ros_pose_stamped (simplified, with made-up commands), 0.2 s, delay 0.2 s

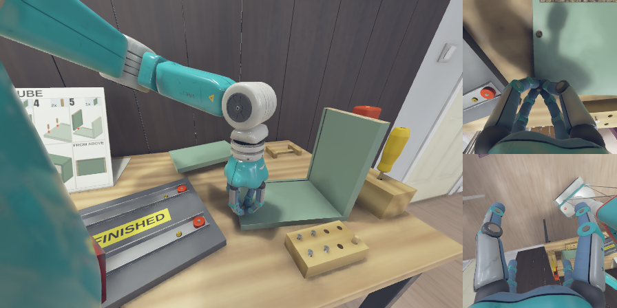R 306 -456 529, 0 0 -100, 0 100 0, 126, tips 0 -73 123, 72 0 123, 0 72 123, -72 0 123. L 339 232 37, -1 1 -100, 99 12 -1, 5, tips 0 8 124, 10 0 123, 0 -10 124, -8 0 123. Base. Head 46 26. Camera 140 66 288, 63 65 -43, 72 -70 0
right_pose: {position: {x: 0.3056, y: -0.4557, z: 0.5295}, orientation: {x: 0.000, y: -1.000, z: 0.000, w: 0.000}}
right_gripper: {position: 0.1261}
right_thumb: {thumb_x: 0.0000, thumb_y: -0.0726, thumb_z: 0.1232}
right_index: {index_x: 0.0724, index_y: 0.0000, index_z: 0.1233}
right_middle: {middle_x: 0.0000, middle_y: 0.0724, middle_z: 0.1233}
right_ring: {ring_x: -0.0724, ring_y: 0.0000, ring_z: 0.1233}
left_pose: {position: {x: 0.3392, y: 0.2318, z: 0.0374}, orientation: {x: -0.665, y: -0.747, z: -0.001, w: 0.007}}
left_gripper: {position: 0.0053}
left_thumb: {thumb_x: 0.0000, thumb_y: 0.0083, thumb_z: 0.1235}
left_index: {index_x: 0.0103, index_y: 0.0000, index_z: 0.1233}
left_middle: {middle_x: 0.0000, middle_y: -0.0103, middle_z: 0.1241}
left_ring: {ring_x: -0.0084, ring_y: 0.0000, ring_z: 0.1231}
base: {forward: 0.0000, left: 0.0000, turn_left: 0.000}
head: {pan: 0.799, tilt: 0.448}

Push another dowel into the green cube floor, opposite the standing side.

right_pose: {position: {x: 0.3059, y: -0.4556, z: 0.5296}, orientation: {x: 0.000, y: -1.000, z: 0.000, w: 0.000}}
right_index: {index_x: 0.0723, index_y: 0.0000, index_z: 0.1233}
right_ring: {ring_x: -0.0723, ring_y: 0.0000, ring_z: 0.1233}
left_pose: {position: {x: 0.3377, y: 0.2324, z: 0.0514}, orientation: {x: -0.665, y: -0.747, z: -0.001, w: 0.006}}
left_gripper: {position: 0.0135}
left_thumb: {thumb_x: 0.0000, thumb_y: 0.0118, thumb_z: 0.1230}
left_index: {index_x: 0.0137, index_y: 0.0000, index_z: 0.1228}
left_middle: {middle_x: 0.0000, middle_y: -0.0138, middle_z: 0.1235}
left_ring: {ring_x: -0.0129, ring_y: 0.0000, ring_z: 0.1231}
head: {pan: 0.797, tilt: 0.448}
